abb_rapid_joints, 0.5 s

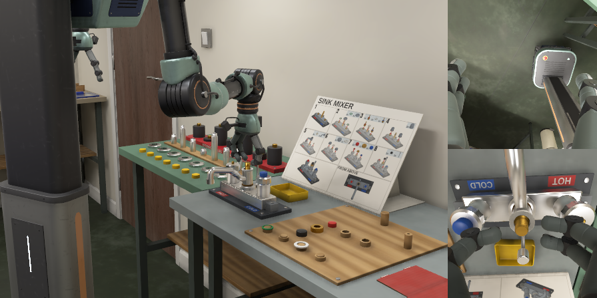R joints -6 8 102 8 -95 -61, 385 -277 111, 0 0 -100, 46 89 0, 42, tips 0 -31 130, 12 27 130, -12 27 130. L joints -43 141 119 -70 30 -52, 411 361 322, 0 0 -100, 0 -100 0, 126, tips 0 75 145, 12 -74 147, -12 -74 147. Torso joints 944. Base. Camera -973 -981 531, 84 48 -24, 50 -87 0
T_ROB_R: MoveAbsJ [-6.2,7.7,101.6,7.6,-95.2,-61.3], vmax, fine, tool0;
T_ROB_R: g_MoveTo 41.8;
T_ROB_R: Set_thumb [0.0,-31.5,130.3];
T_ROB_R: Set_index [11.5,27.5,130.3];
T_ROB_R: Set_middle [-11.5,27.4,130.2];
T_ROB_L: MoveAbsJ [-42.9,140.8,118.6,-69.5,29.6,-52.3], vmax, fine, tool0;
T_ROB_L: g_MoveTo 126.1;
T_ROB_L: Set_thumb [0.0,75.2,145.4];
T_ROB_L: Set_index [11.5,-74.1,146.5];
T_ROB_L: Set_middle [-11.5,-74.1,146.5];
Set_torso [943.9];
Set_base [0.0,0.0,0.0];

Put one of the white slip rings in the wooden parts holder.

T_ROB_R: MoveAbsJ [-6.1,7.5,99.1,7.3,-92.8,-61.7], vmax, fine, tool0;
T_ROB_R: g_MoveTo 43.3;
T_ROB_R: Set_thumb [0.0,-31.1,129.9];
T_ROB_R: Set_index [11.5,29.4,130.2];
T_ROB_R: Set_middle [-11.5,29.4,130.2];
Set_base [0.1,0.0,0.0];
